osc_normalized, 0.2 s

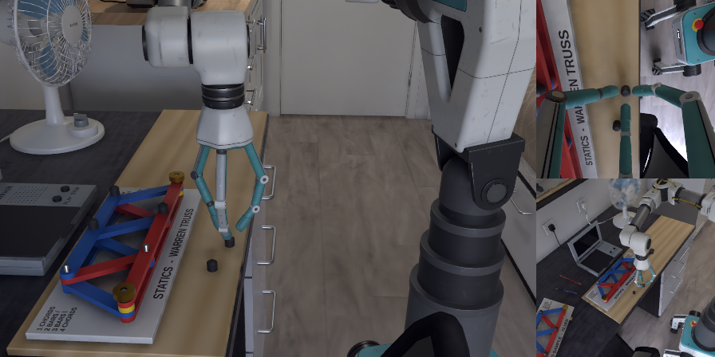R 412 3 46, 0 0 -100, -69 72 0, 22, tips 0 -18 200, 15 9 199, -15 9 199. Base. Camera 495 778 513, -16 -88 -44, -98 19 0

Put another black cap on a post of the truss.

[-0.002, 0.003, -0.055, 0.000, 0.000, 0.000, 0.74, 0.000, 0.000, 0.000, 0.000, 0.000, 0.000, 0.000, 0.000, 0.000, 0.000, 0.000, 0.000]
